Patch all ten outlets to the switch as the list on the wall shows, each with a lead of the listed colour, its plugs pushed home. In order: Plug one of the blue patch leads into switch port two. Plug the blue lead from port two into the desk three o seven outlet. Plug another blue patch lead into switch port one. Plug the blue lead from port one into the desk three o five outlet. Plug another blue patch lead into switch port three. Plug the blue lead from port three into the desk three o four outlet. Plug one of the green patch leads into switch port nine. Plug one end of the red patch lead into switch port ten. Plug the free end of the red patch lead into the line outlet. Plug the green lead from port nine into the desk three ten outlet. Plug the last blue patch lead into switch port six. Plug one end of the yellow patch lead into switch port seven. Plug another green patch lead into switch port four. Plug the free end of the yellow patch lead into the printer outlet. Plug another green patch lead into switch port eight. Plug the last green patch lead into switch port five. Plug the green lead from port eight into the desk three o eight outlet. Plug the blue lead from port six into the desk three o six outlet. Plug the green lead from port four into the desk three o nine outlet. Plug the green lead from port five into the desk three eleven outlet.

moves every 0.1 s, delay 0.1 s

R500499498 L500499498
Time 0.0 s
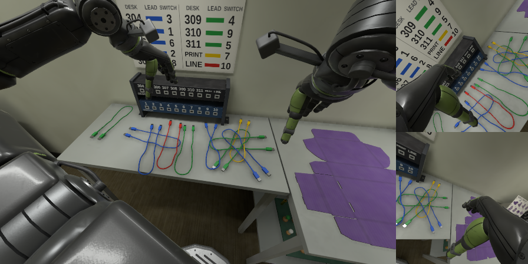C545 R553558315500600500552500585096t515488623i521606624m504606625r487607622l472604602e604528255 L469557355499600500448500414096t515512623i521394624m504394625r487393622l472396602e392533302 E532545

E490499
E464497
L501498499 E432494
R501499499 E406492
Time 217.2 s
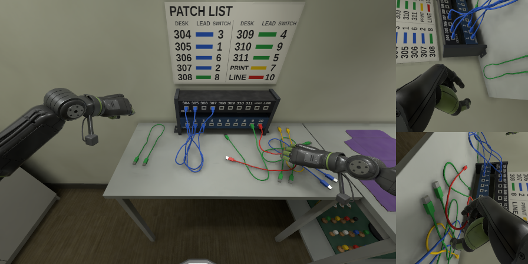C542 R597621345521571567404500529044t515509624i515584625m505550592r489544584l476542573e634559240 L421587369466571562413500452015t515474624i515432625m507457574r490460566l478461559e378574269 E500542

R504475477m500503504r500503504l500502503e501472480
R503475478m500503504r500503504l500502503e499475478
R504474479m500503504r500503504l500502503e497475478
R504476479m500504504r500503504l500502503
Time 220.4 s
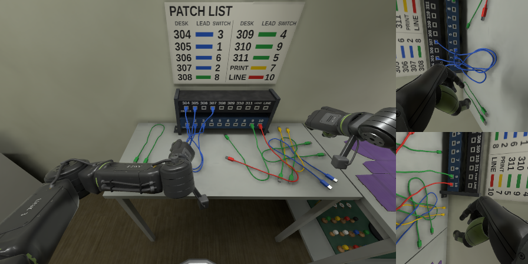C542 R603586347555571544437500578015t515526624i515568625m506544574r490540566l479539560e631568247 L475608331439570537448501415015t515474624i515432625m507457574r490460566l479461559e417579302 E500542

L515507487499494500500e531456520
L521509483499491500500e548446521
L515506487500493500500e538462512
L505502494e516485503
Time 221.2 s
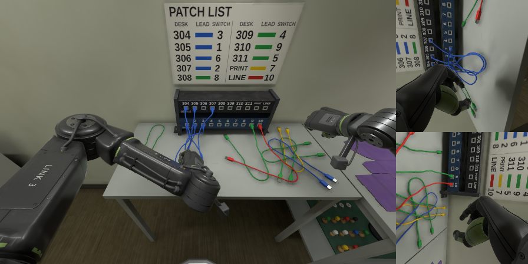C542 R603587347556570544437500578015t515526624i515568625m506544574r490540566l479539560e632568247 L483613324436571530458500409015t515474624i515432625m507457574r490460566l479461559e432561310 E500542

hold
R500499498 L501499499
hold
R499499499
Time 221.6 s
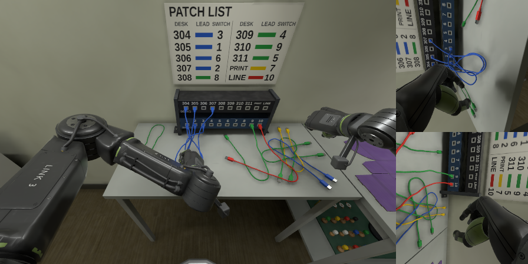C542 R603587347555570544437500578015t515526624i515568625m506544574r490540566l479539560e632567246 L483613324436571530458500409015t515474624i515432625m507457574r490460566l479461559e433561310 E500542

hold
L499499499
B501499500
B503493500
B507483500
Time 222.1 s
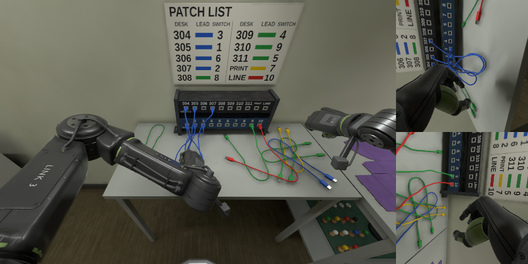C542 R603587347556570544437500578015t515526624i515568625m506544574r490540566l479539560e633567247 L483612324436571530458500409015t515474624i515432625m507457574r490460566l479461559e434561310 E500542

B511473500
B515464499
B519456499
B521450499
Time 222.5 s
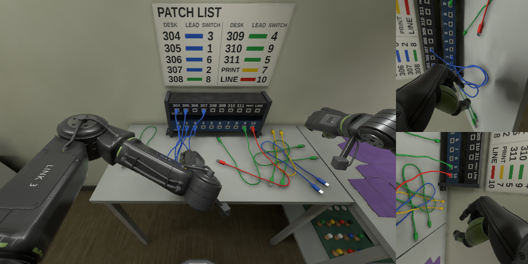C542 R603587347556570544437500578015t515526624i515568625m506544574r490540566l479539560e629567245 L483612324436571530458500409015t515474624i515432625m507457574r490460566l479461559e431561309 E500542

B522447499
B523446499
B523446499
B522448499
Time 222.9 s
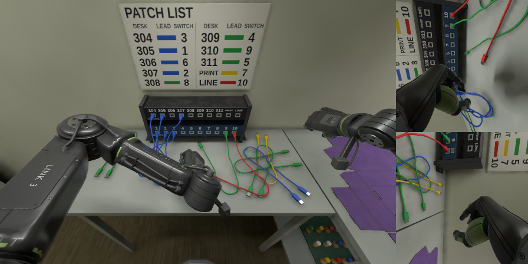C542 R603587347555571544437500578015t515526624i515568625m506544574r490540566l479539560e631567246 L483613324436571530458500409015t515474624i515432625m507457574r490460566l479461559e433561310 E500542

B520453499
B517460499
R496497498 B513467499
B509477499
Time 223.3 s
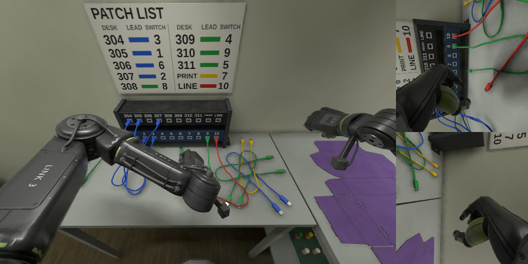C542 R602587347555571544437500578015t515526624i515568625m506544574r490540566l479539560e630567246 L482613324436570530458500409015t515474624i515432625m507457574r490460566l479461559e431561309 E500542

B506487500
hold
hold
hold
